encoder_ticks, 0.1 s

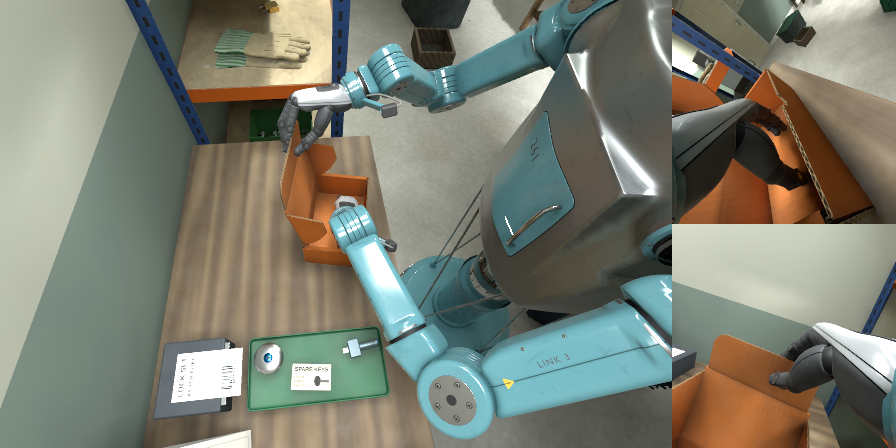R joints 42 19 -36 115 14 -62 52, 569 -32 240, 40 51 -76, 88 2 47, 4, tips 16 35 125, 22 57 127, 4 51 125. L joints 52 25 -66 93 62 -56 -32, 463 9 18, 15 0 -99, -10 100 -2, 72, tips 13 -4 124, 21 -90 126, 4 -92 126. Torso joints 307. Base. Camera 449 376 684, 4 -49 -87, -99 -12 2
2524,2260,1643,3358,2210,1340,2637,4,16,35,125,22,57,127,4,51,125,2644,2327,1298,3107,2750,1409,1685,72,13,-4,124,21,-90,126,4,-92,126,307,0,0,2048

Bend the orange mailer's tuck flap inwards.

2441,2268,1636,3371,2096,1475,2636,0,17,53,118,20,42,120,4,45,122,2637,2328,1297,3097,2756,1418,1673,74,15,-2,125,21,-91,126,4,-91,126,306,0,0,2048
